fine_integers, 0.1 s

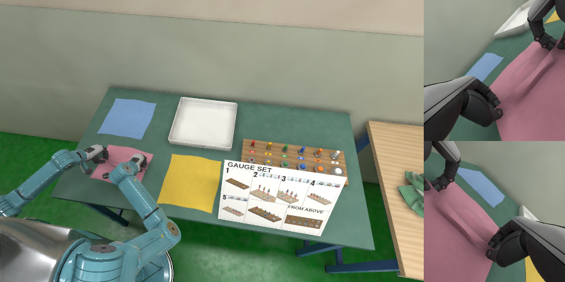R 466 -82 855, 2 0 -100, 100 -1 2, 2, tips 16 40 123, 21 56 125, 4 58 125. L 484 113 855, 2 -1 -100, -98 18 -2, 4, tips 16 -40 122, 21 -57 124, 4 -60 125. Base. Camera 81 -500 1834, 51 9 -86, 15 -99 -2
46606,-8225,85460,22260,21976,294,229,1550,3986,12270,2108,5616,12454,422,5813,12458,48372,11262,85476,-20071,23990,-280,413,1565,-3950,12236,2065,-5677,12408,411,-6050,12479,0,0,0

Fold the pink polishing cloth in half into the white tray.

46602,-8223,85464,22261,21976,294,0,1550,4486,12170,2112,5205,12350,422,5616,12357,48367,11243,85440,-20080,23995,-283,0,1567,-4217,12115,2064,-5384,12302,413,-5780,12401,-4,-17,0
